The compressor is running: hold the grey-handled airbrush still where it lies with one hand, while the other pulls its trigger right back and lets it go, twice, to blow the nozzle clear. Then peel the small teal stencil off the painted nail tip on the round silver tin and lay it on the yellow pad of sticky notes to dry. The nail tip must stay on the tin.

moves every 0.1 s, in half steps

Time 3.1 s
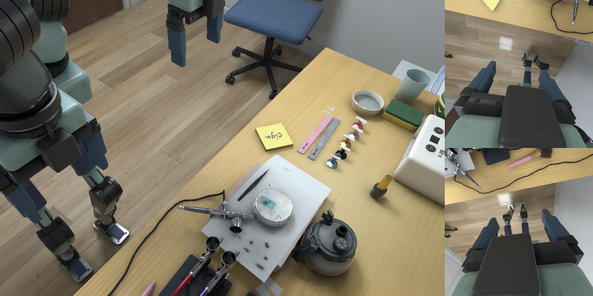C550 R453599311500600500440500420094e380534331 L492596390500600500439500421094e438526440

R500500500500500500494 L500500500500500500496
R508512505502498495500 L508510482499508496500
R523530510505494485494 L520524456496520489495
R537548518508490476500 L528538429495532481500
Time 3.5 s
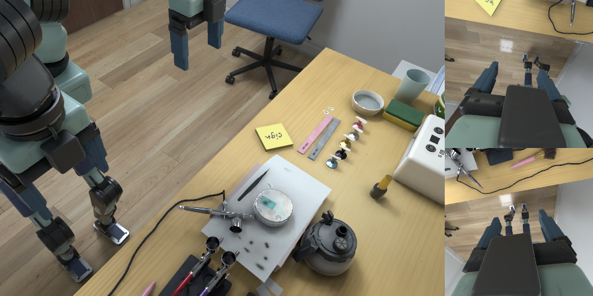C550 R454601312504600502441503419082e380534331 L493598386503600499435501424085e439527439

R545558521508488471494 L536544415493540475496
R548562524509486469500 L536546409493542475500
R548562524509486469494 L538546408490542474495
R548562524509486469500 L539546406490542474500
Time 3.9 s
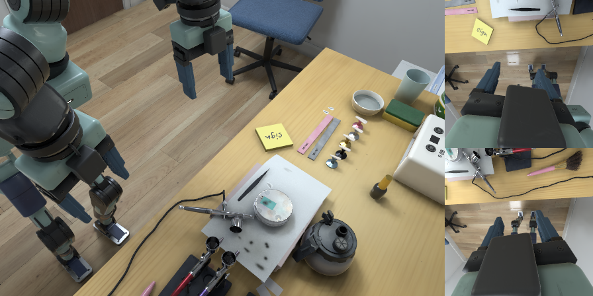C550 R461609315518598507447515416070e379535328 L498605374514599494422507438076e443529433

R547562523509486469494 L539546406490542474496
R548562524509486469500 L539546406490544474500
R547562523509486469494 L537546407492544473495
R546562525509486469500 L537546407492544473500
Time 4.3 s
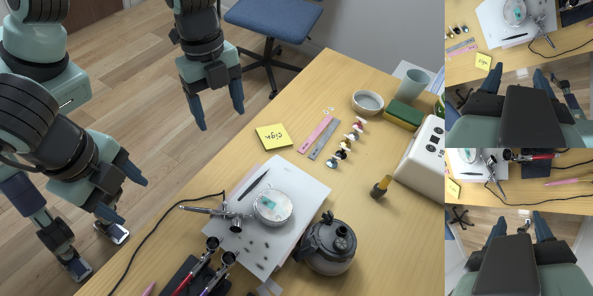C550 R469621320535593514459529413058e380538325 L505613358526595483410517459067e448533426

R546560525509486469494 L536546405492542473496
R546560525511486468500 L536546405490542474500
R546560525511488468494 L536546405490542474496
R546560525509488469500 L536544405490542474500
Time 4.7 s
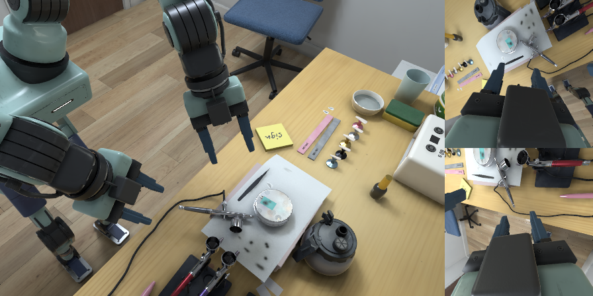C550 R477630324549585522471540413046e383543319 L511620343534590472406529479059e452539419

R546560525509488469494 L534544405490542474495
R545558523509486469500 L535544407492542473500
R543558524510486470500 L533544408493542475500
R535544519508490476500 L527536425492534479500
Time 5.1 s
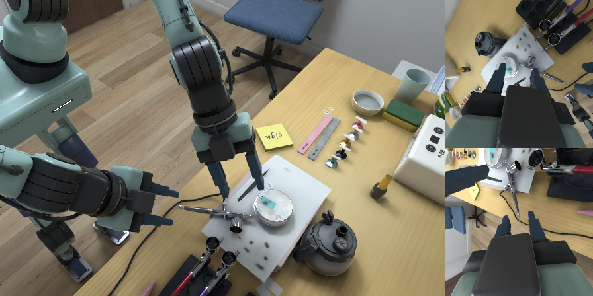C550 R483638327558576529483547413040e385554311 L516626330538584462408539497054e457547411

R522528513506494483500 L518522452495522487500
R511512506 L511510479
L503502492499504496500
hold
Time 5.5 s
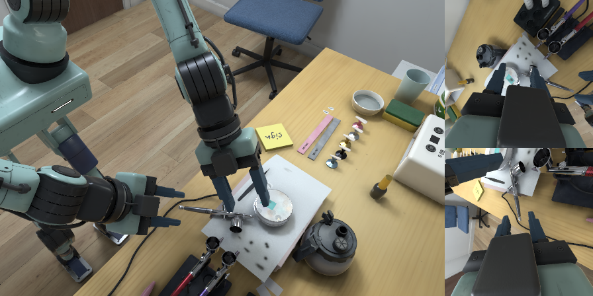C550 R486642329563570533489550414040e385561307 L518629324538581456411545505054e460551408

hold
hold
R503504501500500500494 L500502500
R521522509 L500510500
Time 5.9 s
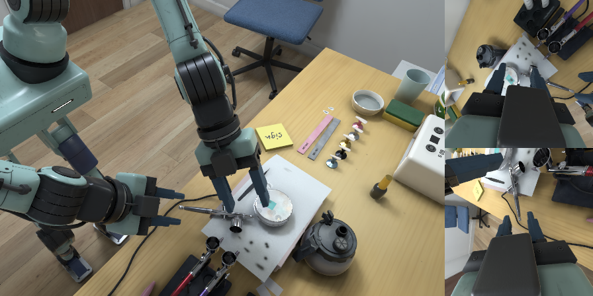C550 R486642329563570533489550414036e385561307 L518629324539581456411545505054e459551408

R539540519499498498494 L500522500
R550550524 L499530498
R548548524 L500534500
R535538519 L500534500
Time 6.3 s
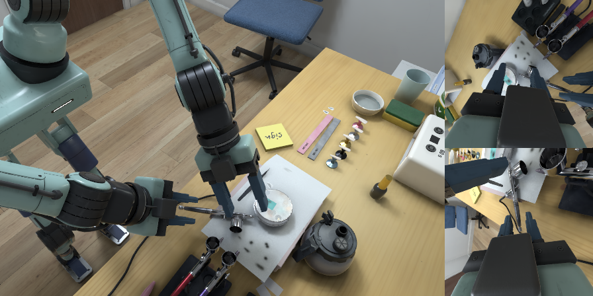C550 R493649332563570534490550414030e392567308 L518634324539581456411545505054e460552407

R522526513 L499532498
R513514506 L499524498
hold
R503502501
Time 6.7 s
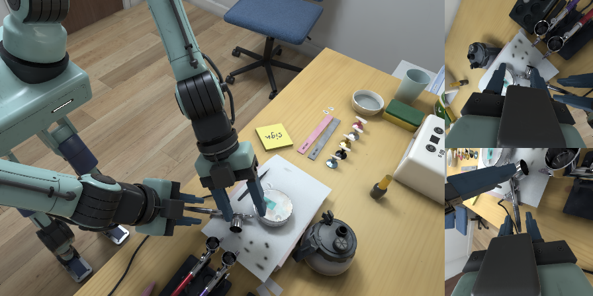C550 R495652333563570533490550414030e395570309 L518637324539581456411545505054e460554406

hold
hold
R500500500500500500491 L500500500
hold
R500500500500500500491
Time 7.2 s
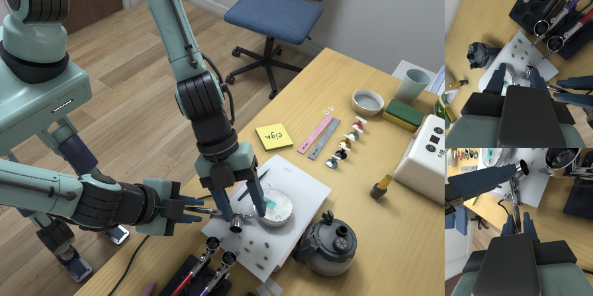C550 R495652333563570533490550414021e395570309 L518637323539581456411545505054e460554405

hold
R500500500500500500495
hold
hold
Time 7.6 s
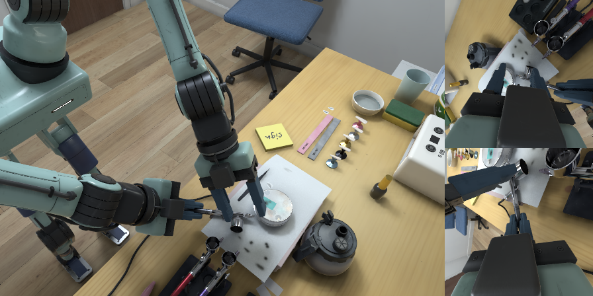C550 R495652333563570533490550414009e395570309 L518637324539581456411545505054e460554405

hold
R500500500500500500496
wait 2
L501516502500494500500
L503528501500490500500
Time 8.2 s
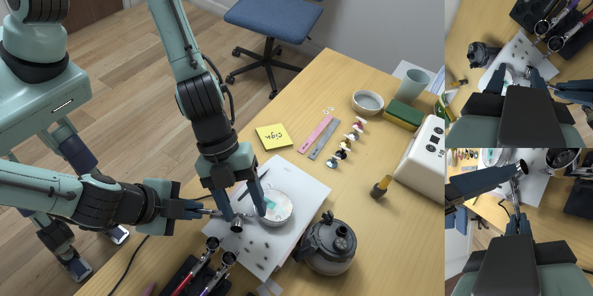C550 R495652333563570533490550414009e395570309 L518638324539581456411545504054e460554405

L500536500
L500530500
L494520502
L488512502
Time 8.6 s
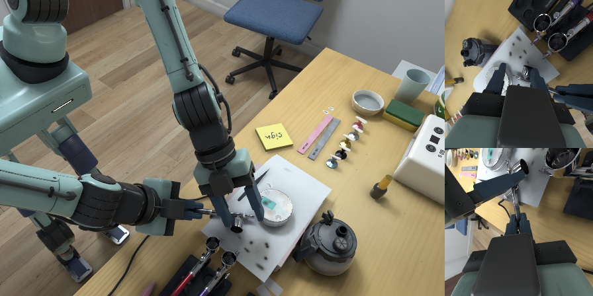C550 R495652333563570533490550414009e395570309 L517642324540581458411545501054e459555402

L484510504
L484504502
L487502501
L492502501
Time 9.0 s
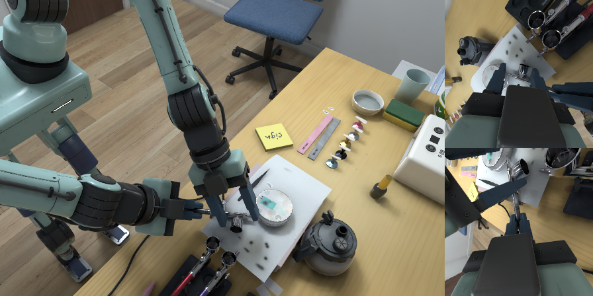C550 R495652333563570533490550414009e395570309 L515643324541581458411545501054e458554401

hold
L500500500
L510500498
L520498497
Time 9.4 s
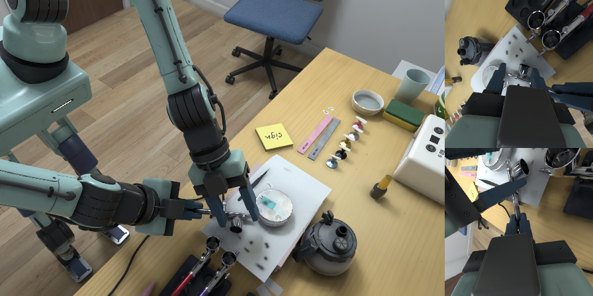C550 R495652333563570533490550414009e395570309 L515643324541581458411545501054e458554401

L521498498
L515500499
hold
L502500499
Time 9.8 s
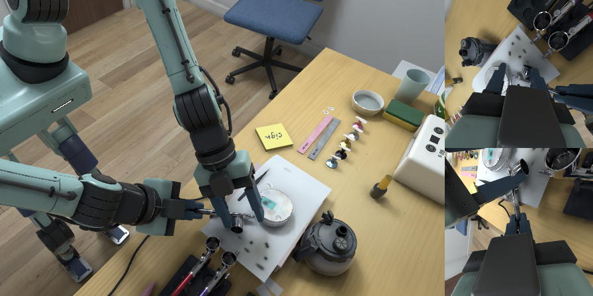C550 R495652333563570533490550414009e395570309 L518643324540581458411545501055e460556402

L496500501
L490500502
L485500501
L481502501
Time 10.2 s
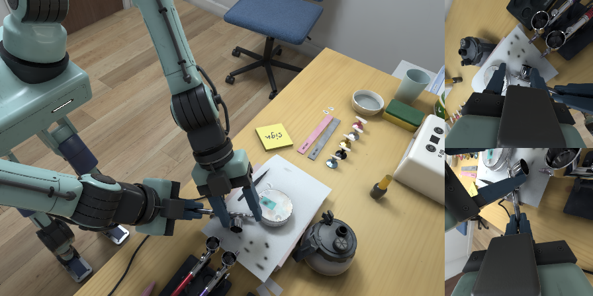C550 R495652333563570533491550414009e395570309 L516643324541581458411545501054e459555402

hold
hold
hold
hold
L510500498
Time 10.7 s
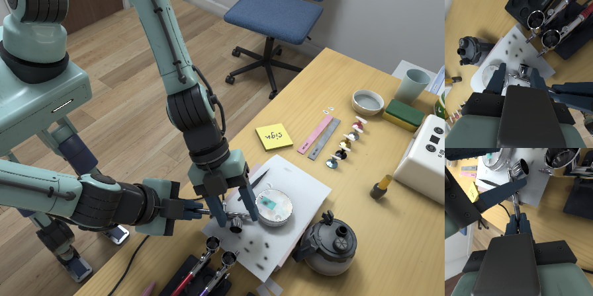C550 R495652333563570533490550414009e395570309 L515643324541581458411545501054e458554401

L520498497
L520494497
L515488499
L506468500
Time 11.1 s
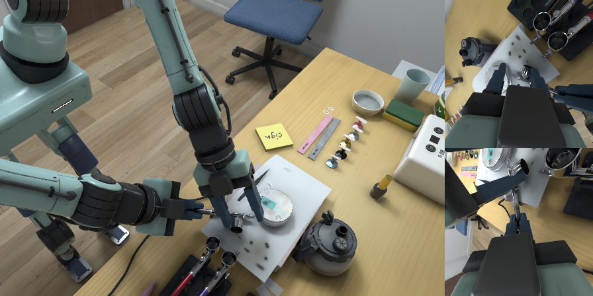C550 R495652333563570533490550414009e395570309 L518642324540581458411545501054e459555402

L505448502498498501497
L510446503495490504497
R500500500500500500525 L514456503490480506500
L520474507486470509500
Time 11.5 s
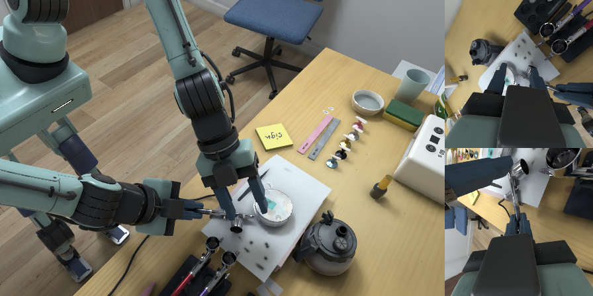C550 R495652333563570533490550414017e395570309 L519635324541581458410544496051e459553405

L523484508483464513496
L525490510482460515500
R496496500 L525496510482458515500
R479478489 L527500509482458515500
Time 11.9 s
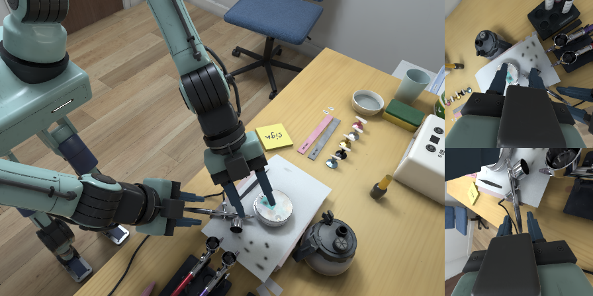C550 R495652333563570533490550414034e395570309 L523633325543580459410536474047e458552404

R457456478498500501514 L525500510480458514495
R436440467496502501500 L525500510480458514500
R423432461493504503522 L525500510480458514500
R413432456491508504500 L528502511482458513500
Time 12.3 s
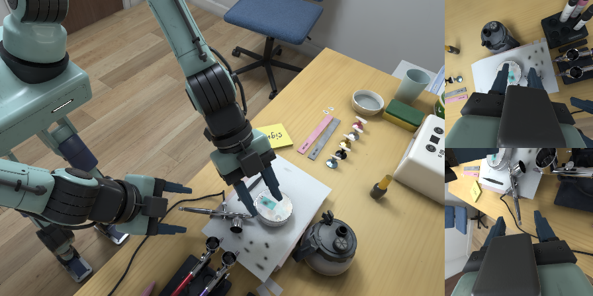C550 R487644329563571532489548413070e387562307 L527633327546580461416525451042e458553402

R413436456487510505500 L528502511482458515495
R434454468 L527502509480458516500
L525500510480458514500
R484492493 L525504510480458514500
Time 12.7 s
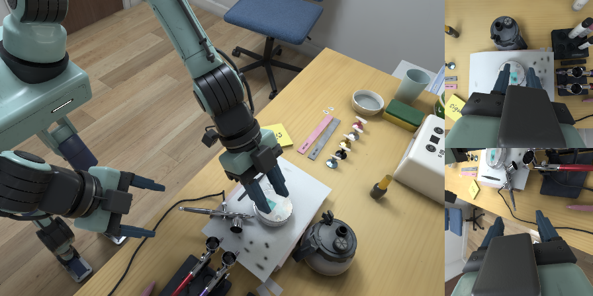C550 R476635324563573525485543411070e377550309 L531633328548580463428512431037e458554401

L525506510482460513497
L520516507485468512500
L514524508490478508500
L508522503495488504500
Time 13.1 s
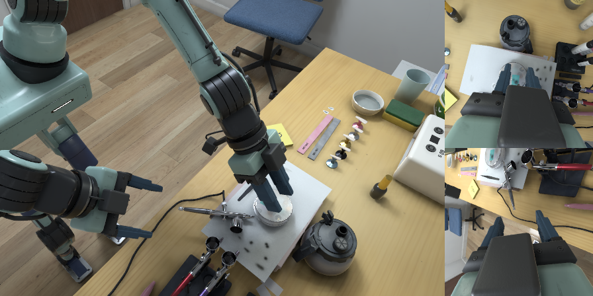C550 R475635323563574525485543411070e376550309 L534635330550580466442501418034e458556399

L505516502
hold
L500502500
hold
hold
